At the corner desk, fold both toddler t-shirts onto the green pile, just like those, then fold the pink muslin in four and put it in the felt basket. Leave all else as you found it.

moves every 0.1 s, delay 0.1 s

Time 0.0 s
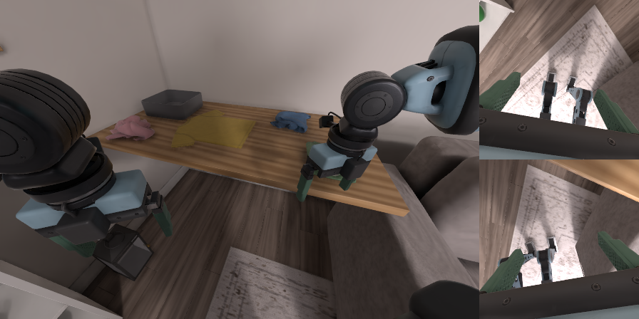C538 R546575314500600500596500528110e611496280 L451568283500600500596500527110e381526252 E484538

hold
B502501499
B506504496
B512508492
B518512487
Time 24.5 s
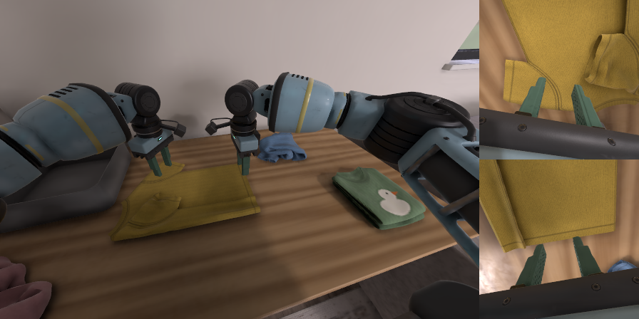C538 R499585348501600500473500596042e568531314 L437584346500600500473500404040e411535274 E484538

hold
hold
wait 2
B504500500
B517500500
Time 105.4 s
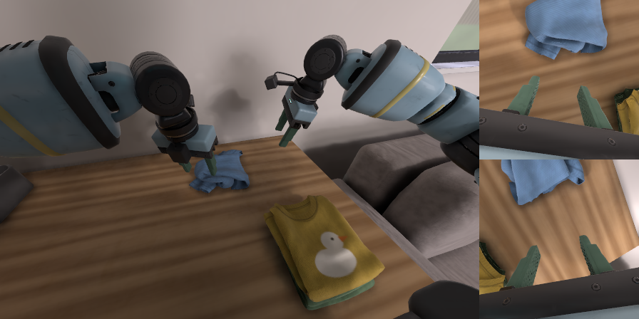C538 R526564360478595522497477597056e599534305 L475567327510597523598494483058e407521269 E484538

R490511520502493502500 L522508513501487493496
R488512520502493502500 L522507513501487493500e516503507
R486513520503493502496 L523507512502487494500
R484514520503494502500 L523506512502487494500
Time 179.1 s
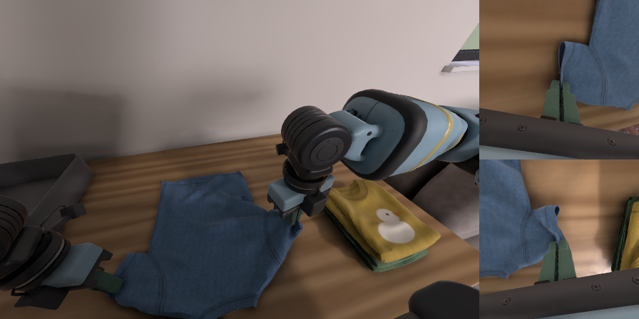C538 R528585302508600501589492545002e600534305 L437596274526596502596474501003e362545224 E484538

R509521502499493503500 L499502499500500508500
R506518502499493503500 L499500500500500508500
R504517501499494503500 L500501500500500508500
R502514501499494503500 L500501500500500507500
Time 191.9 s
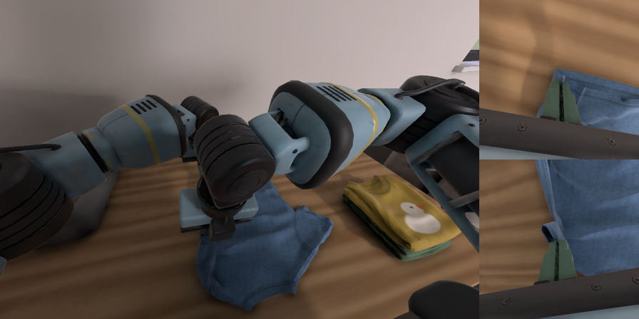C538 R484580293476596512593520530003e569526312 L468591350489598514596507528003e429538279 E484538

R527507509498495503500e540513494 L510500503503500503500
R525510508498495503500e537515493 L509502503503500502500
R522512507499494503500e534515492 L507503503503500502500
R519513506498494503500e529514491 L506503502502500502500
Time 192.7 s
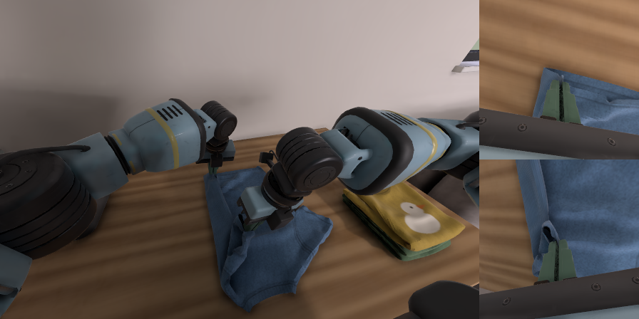C538 R502589299465594503585530543003e598537306 L474593352482596521595511529003e436538280 E484538

R505515502498495504500 L502505500502500502500
R503513501499495503500 L501504500503500502500
R501511501499495503500 L500504500502500502500
R500507500 L500503500501500501500
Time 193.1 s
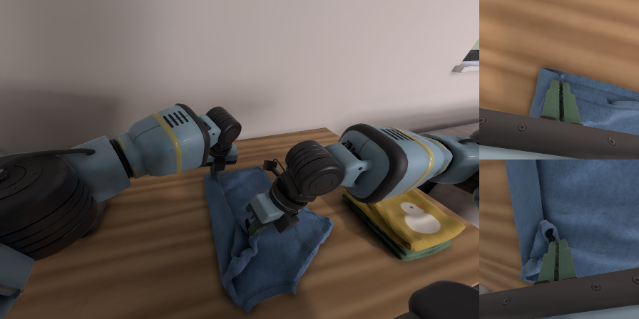C538 R505595300461592498580536548003e603543303 L475595352479595525595513529003e436539280 E484538

hold
L500500500
hold
hold
hold
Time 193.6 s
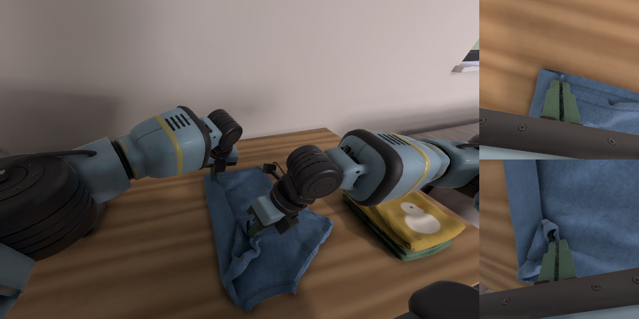C538 R505597300459591496578537550003e604544303 L475595352478594526595514529003e436539280 E484538

hold
R500500500500499500500
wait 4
R502500501
R504499501
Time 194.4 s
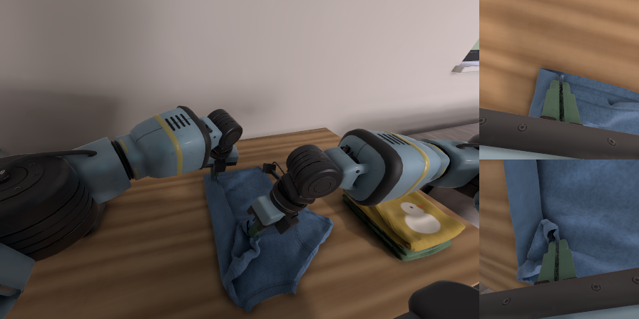C538 R505597300459591496578537551003e604544303 L475595352478594526595514529003e437539280 E484538

R505499500
R504499500500500500510 L500500500500500500510
R503499500500500500509 L500499500500500500508
R503499500500500500516 L500499500500500500511
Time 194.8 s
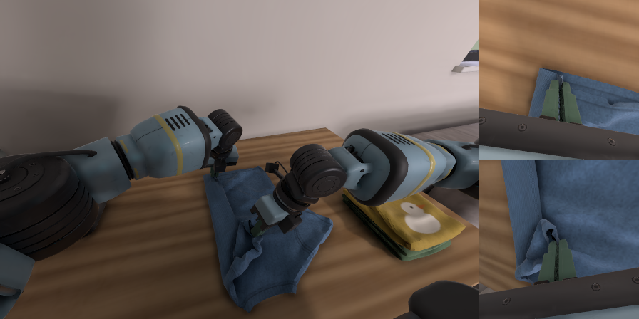C538 R507597300459591496578537551007e606544302 L475595352478594526595514529011e437539280 E484538

R503499500 L501499501
R503499500500500500505 L502499501501500500513
R506499499 L505499501503501499500
R510500499500500500503 L507499502504501497500
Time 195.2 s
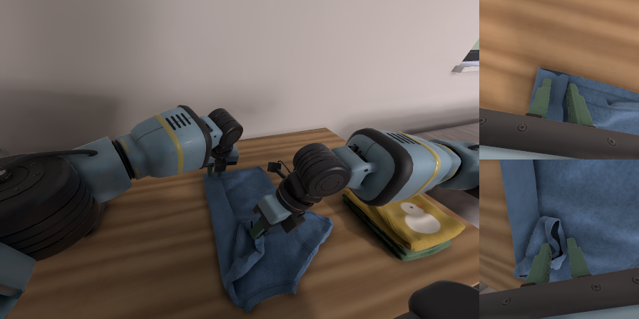C538 R508596300459591496578537551025e607544301 L475595352478594526595514529025e437539280 E484538

R514500499 L511499503505501496500
R517500499e516497488 L513499503506502496504
R518500500 L511499503506502496500
R517498502500500500506 L508498502505501496504
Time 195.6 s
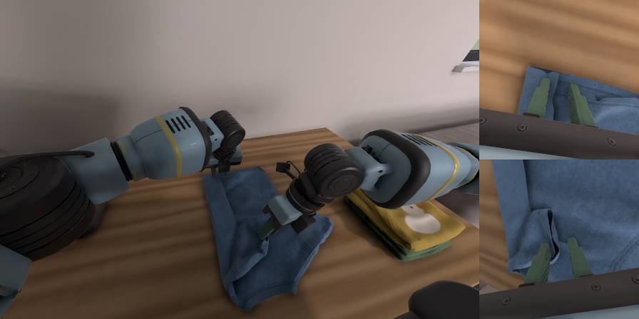C538 R515596300459591496578537551028e615544296 L480595354484593535596506528029e434539280 E484538

R516493503499502497500 L503493500502501495500
R515486505499503494503 L498486498499501495504e488491498
R514478507500503493500 L494479494497501494500
R512474508500504493503 L493475492497501494504
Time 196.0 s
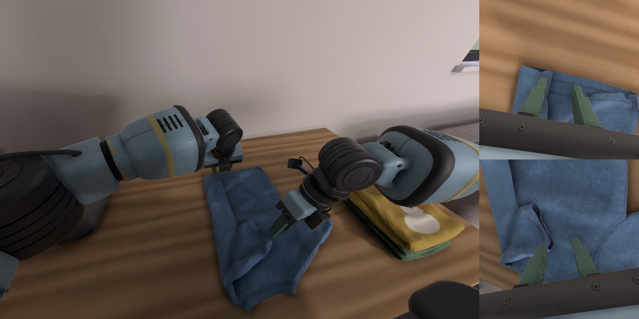C538 R521593301463593496580534548037e617542293 L481591353490592537596499527037e431537279 E484538

R509476509500504493500 L492477490497501494500
R505483508500503493500e492487506 L491483489496500495500
R501490509500503494500e491489507 L490491489497499497500
R497497509500503496500 L490497487498498499500
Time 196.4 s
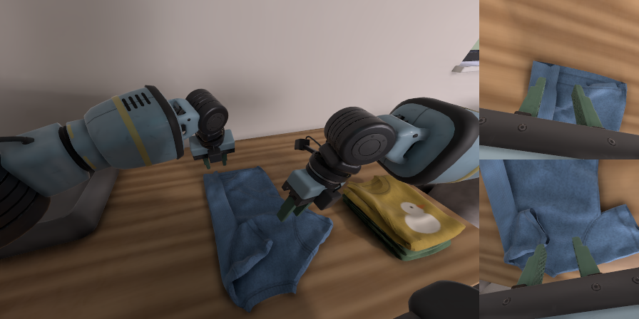C538 R525583305472596498586526544040e616537294 L478582349499594533596492526041e423533277 E484538

R494500511500503497500 L491499485498497500500
R492501512500503497500 L490499483498496500500
R490500514501503497500 L489499481498496500500
R488500516501502497500 L489500479498497500500
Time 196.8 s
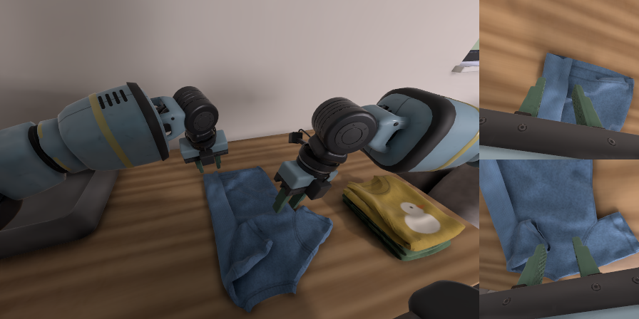C538 R523582309477597499589521540040e611535298 L474581343498595530595492530041e416533276 E484538

R485500518500502497500 L488499477498497500500e482495493
R483500519500503497500 L487499476497497500500e480495491
R480500521501503497500 L487499474497497499500e479495490
R478500523501502497500 L487500471498497499500
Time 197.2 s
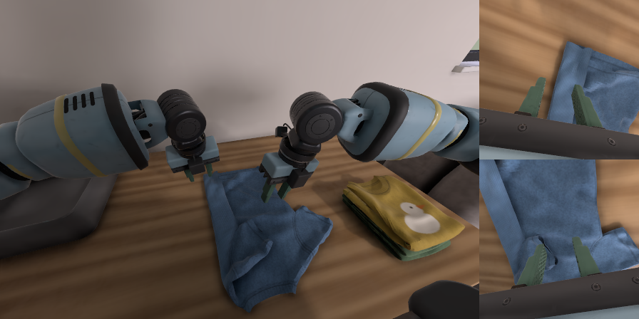C538 R516583317482598500592517537040e602534304 L468580333497596527593493535041e408531272 E484538

R475500524501502497500 L486500470498497500500
R473501525501503497500 L486500468498497500500
R470501526501503498500e462496512 L485500466498497500500
R467501527500503498500e459494510 L484500465497497500500
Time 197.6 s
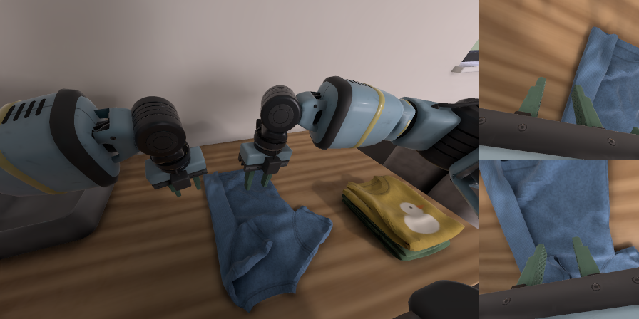C538 R506583328487599502594512533040e588533310 L462580320496597525592494539041e398530267 E484538

R464500529500503497500 L483499463497497500500
R461500529501502497503 L484498462498497500500
R458502530501502497500 L483501459497497500500
R459501529501503498500 L483500461498497500500e478496480
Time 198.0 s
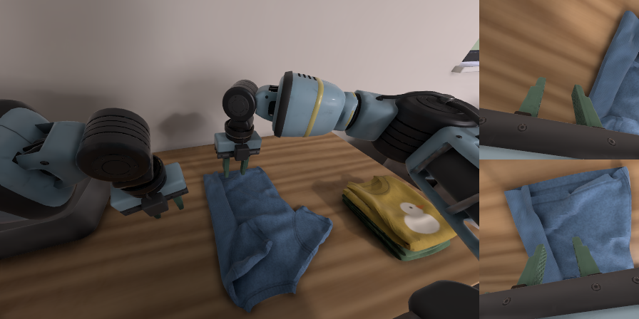C538 R490583340491600502595508530042e568531313 L455580304495597522590495544041e388530260 E484538

R473501518 L489500475499498500500
hold
L502499500499500500500
hold
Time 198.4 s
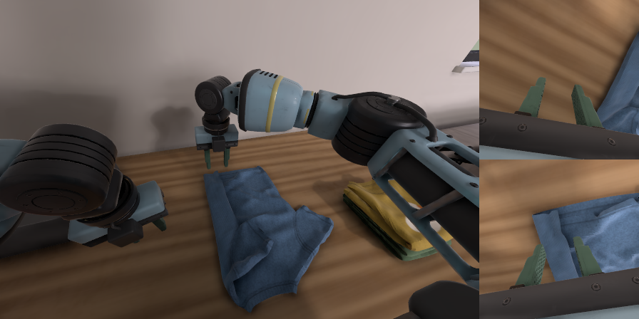C538 R479583348494600503596505527043e552532313 L450580293494598521589495546041e382529254 E484538

hold
hold
hold
hold
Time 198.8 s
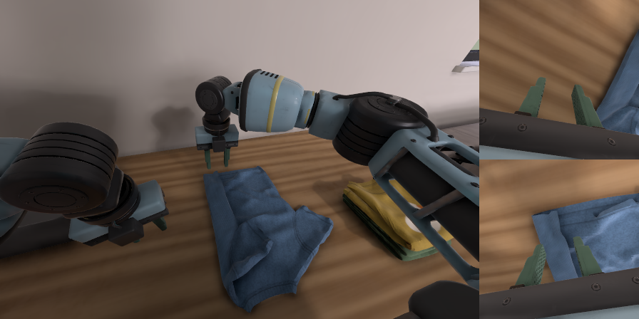C538 R479583348493600503596505527043e552532313 L451580293494598520589496546041e382529254 E484538

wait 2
B500497500
B500491500
B500485500
B500480500
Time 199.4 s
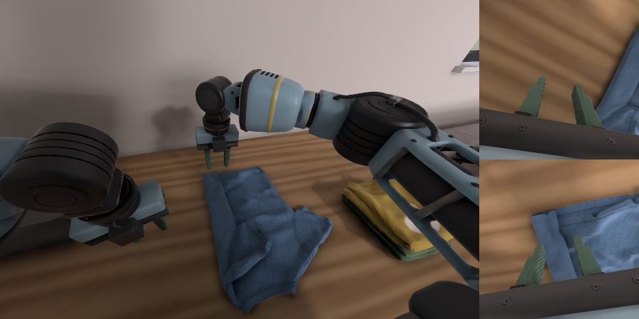C538 R479583348493600504596505527043e553532313 L451580293494598520589496546041e383529254 E484538

B500475500
B500471499
B500468499
B500466500
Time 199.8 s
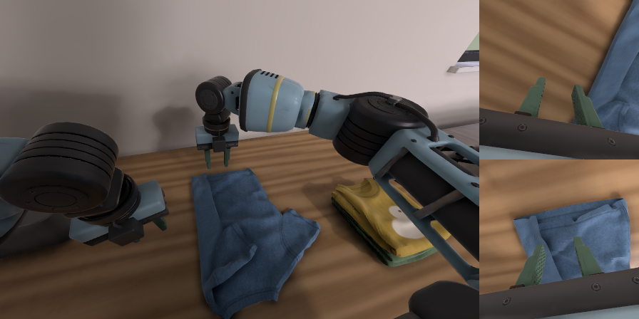C538 R479583348493600504596505527043e553532313 L451580293494598520589496546041e382529254 E484538

B500465500
B500465500
B501466499
B501468499
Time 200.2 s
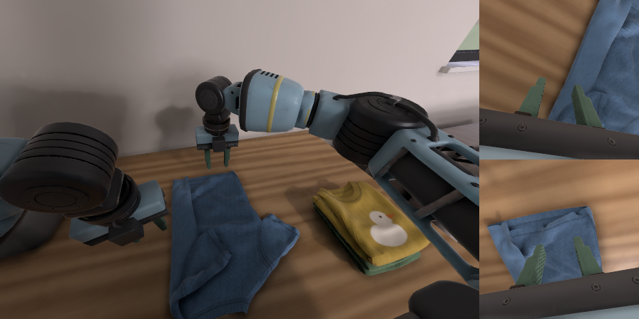C538 R479583348493600503596506527043e552532313 L451580293494598520589496546041e382529254 E484538

B500470500
B500474500
B500478500
B500484500
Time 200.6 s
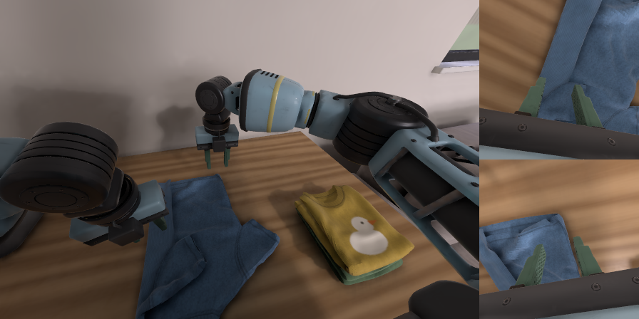C538 R479583348493600503596506527043e553532313 L450579293494598520589496546041e383529254 E484538

R499500500 B500490500
B500495500
hold
hold
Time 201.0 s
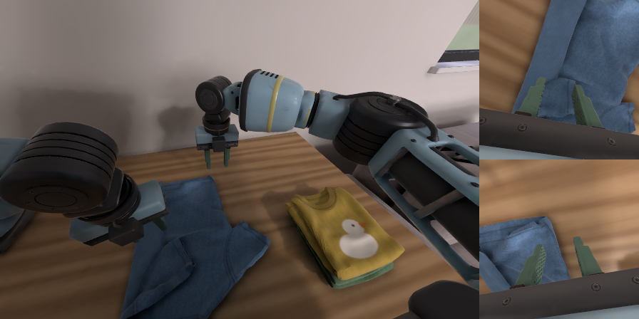C538 R479583348493600503596506527043e552532313 L451580293494598520589496546041e382529254 E484538

hold
hold
L500500500
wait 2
R499502500 L517500499
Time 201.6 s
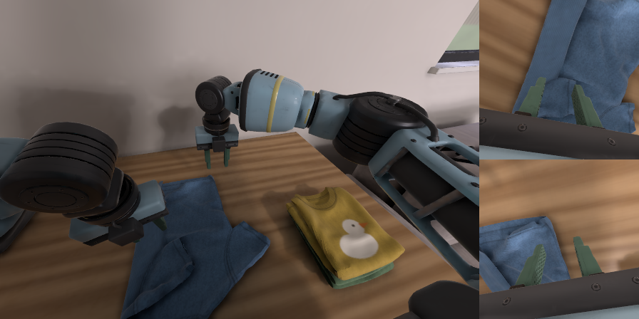C538 R479583348493600503596506527043e552532313 L451580293494598520589496546041e382529254 E484538

R498503500 L534500498501499500500
R498504501 L540500499
R497504501 L538501499501499501500
R496504501 L535501499501499501500e531494520
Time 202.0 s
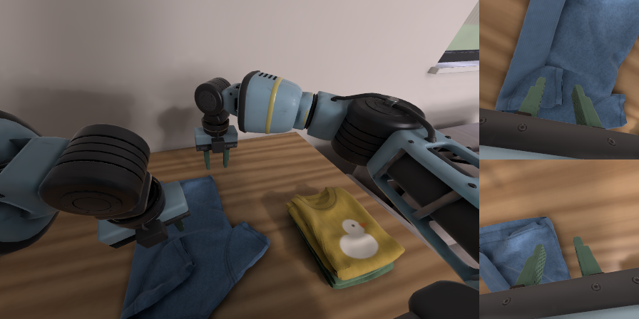C538 R478584348493600503596506527043e551532313 L462580293494598521588496547041e391528261 E484538

R497504501 L534501500501499500500e531493517
R497504501 L533501501501499500500
R497504500 L531502502501499500500
R497504500 L529502502501499500500
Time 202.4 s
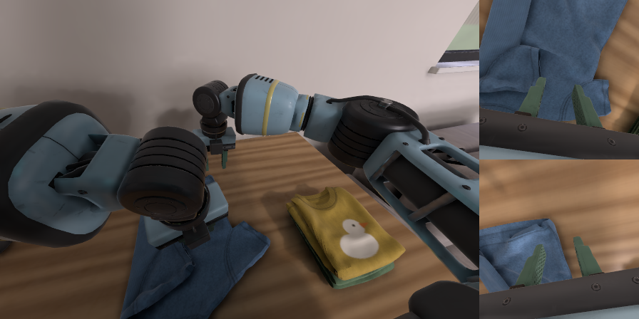C538 R477586348493600503596506527043e550533313 L479580293492597522587496549041e408525271 E484538

R497504500 L527502502501499500500
R497504501 L526503503501499500500
R497504501 L525503504501499500500
R497504501 L523503505501499501500
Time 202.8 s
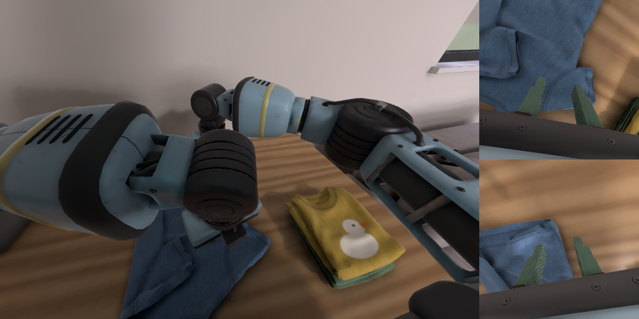C538 R476587348493600503596505527043e549534313 L489581294492597523587496550041e417525274 E484538

R497504501 L521503505501499501500e522499505
R497504501 L520505505e520500504
R497504500 L518507506501500499500e518503504
R497504500 L516510507e516504504
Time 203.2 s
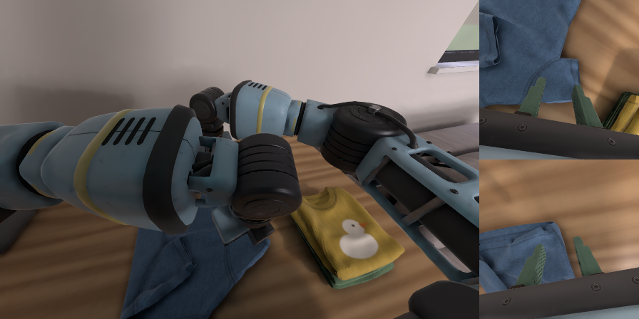C538 R474589349493600503596506527043e547535313 L499583296490597524586496551041e427526277 E484538

R497504501 L515513508
R497505501 L514515508
R497504500 L512514508
R498502500 L507509505
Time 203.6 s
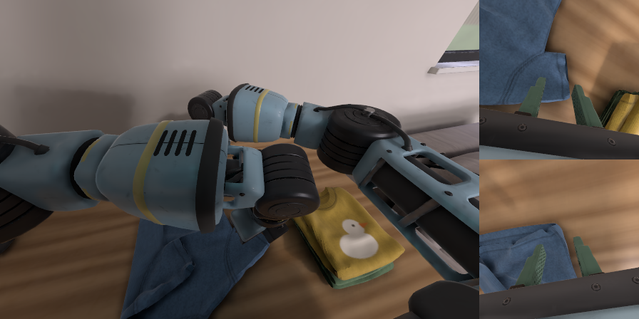C538 R473591349493600504596506527043e546536312 L505588299491597524586495551041e434529278 E484538

hold
hold
hold
R500505500500499499500 L500504500
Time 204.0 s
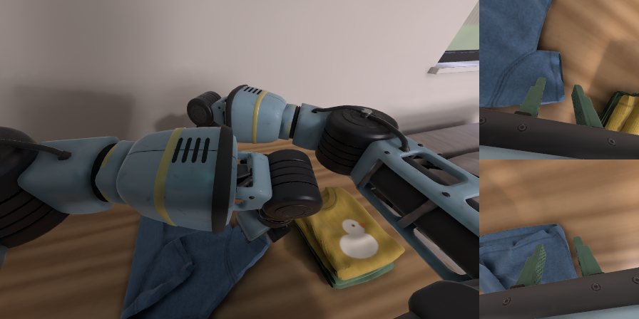C538 R472592349493600504596505527043e545537312 L507590300491597524586495551041e436530279 E484538

R500510501500499498500 L500509501
R500513501500500498500 L500511501
R500512501500500498500 L500511502
R500511501500500498500 L500511501
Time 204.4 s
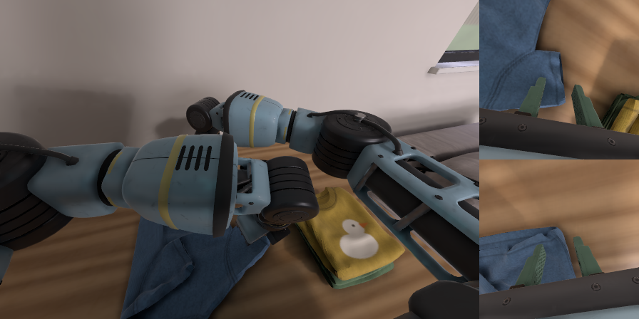C538 R473596349496600503596503528043e544538312 L507594301491597524586495551041e436532279 E484538

R500511501500500498500 L500511501
R500512501 L501511501
R499511500500500499500 L501511501
R499507500 L500507501
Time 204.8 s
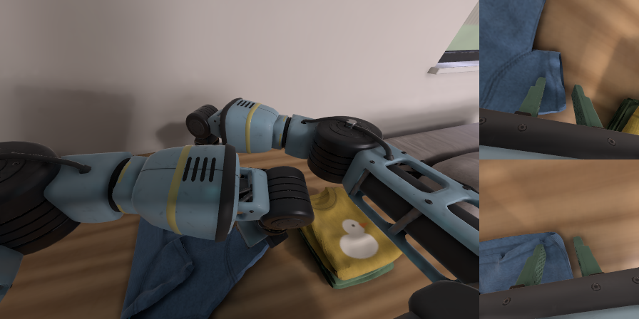C538 R473601350498600503596501528043e542541312 L507599301491597524586495551041e436535279 E484538

R500503500500500499500
L500505501500500500500
hold
R500503501500500500492 L499505501500500500494
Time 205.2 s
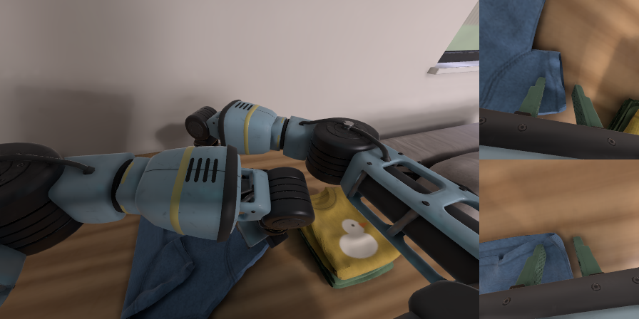C538 R472601350499600503596500528043e541542312 L507599301490597524586496551041e437535280 E484538

R498503500 L498505500
R496503499500500500486 L496504499501500499493
R496503499 L495504498
R496503499500500499490 L495504498500500499490
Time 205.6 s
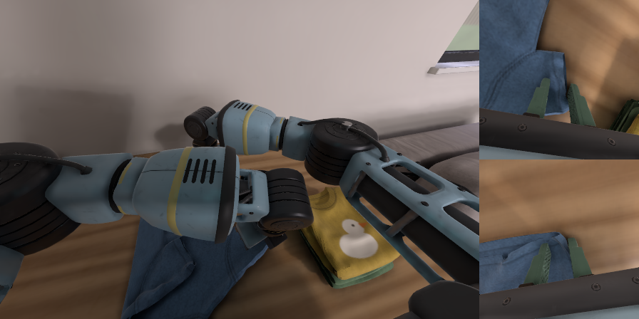C538 R471601350498600504596501528028e540542312 L506599301490596525586496551028e436535280 E484538

R495503499499500499490 L495505498500500499490
R496503499499500499494 L496504498500500499494
R497503499500500500500 L496504498
R498503499500500500496 L497504499500500500496
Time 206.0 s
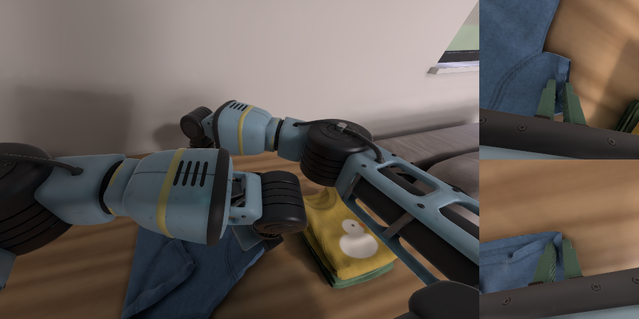C538 R469601349499600503596500528012e538542311 L505599300491597525586495551012e434535279 E484538

R497503499 L496504499
L497504499
hold
R499503500500500500495 L498504500499500500495
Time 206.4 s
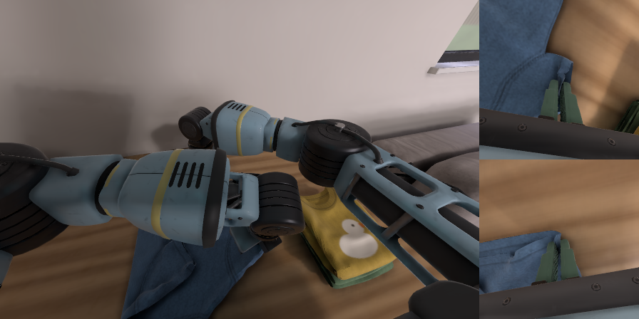C538 R469601349499600503596500528007e537542311 L504599300491596525586495551006e433535279 E484538

hold
R499503500 L499504500
hold
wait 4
R499499500501500500500e500495500 L498497500500502499500e496495499
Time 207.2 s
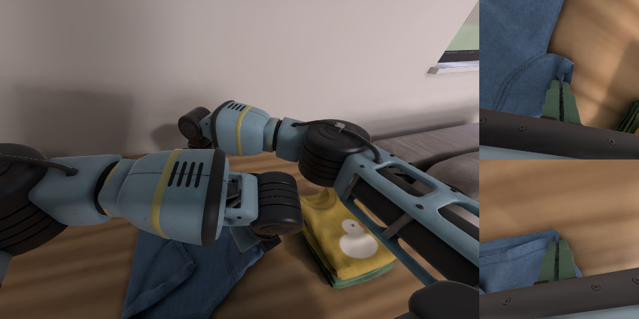C538 R468601349499600504596500528003e537542311 L504599299491597524586495551003e433535279 E484538

R499496500502500499500 L498490499500504497500e490492498
R499494500503500499500 L497485499500505496500
R498494499503500499500 L495484499500505497500
R498494499503501500500 L493483498500505497500
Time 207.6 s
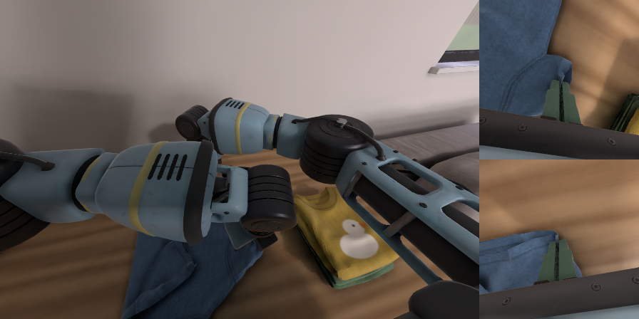C538 R468599349500600507596498528003e537540311 L503594299496597525588492546003e429533278 E484538

R497494499503500500500 L491482497500505497500
R496493499503500499500 L488482496500504496500
R494493498503500499500 L484483495499504496500
R493494498503500499500 L480483494499505497500
